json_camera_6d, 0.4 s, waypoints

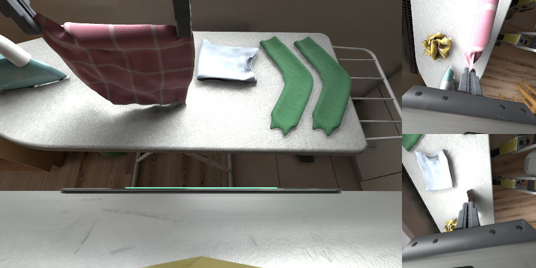R -24 -157 276, 0 41 91, 0 91 -41, 2. L -244 -159 272, 0 41 91, 0 91 -41, 2. Base. Head 0 66. Camera 1275, 0 -41 -91
{"right": {"position": [-0.024, -0.157, 0.276], "rotation": [1.000, 0.001, -0.001, -0.001, 0.912, -0.411], "gripper": 0.002}, "left": {"position": [-0.244, -0.159, 0.272], "rotation": [1.000, 0.001, -0.005, -0.003, 0.913, -0.407], "gripper": 0.002}, "base": [0.000, 0.000, 0.000], "head": [0.000, 1.150]}

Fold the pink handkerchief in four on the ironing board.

{"right": {"position": [-0.022, -0.158, 0.274], "rotation": [1.000, 0.002, -0.002, -0.002, 0.912, -0.411], "gripper": 0.000}, "left": {"position": [-0.242, -0.160, 0.271], "rotation": [1.000, 0.002, -0.005, -0.004, 0.913, -0.408], "gripper": 0.002}, "base": [0.000, 0.000, 0.000], "head": [0.000, 1.149]}
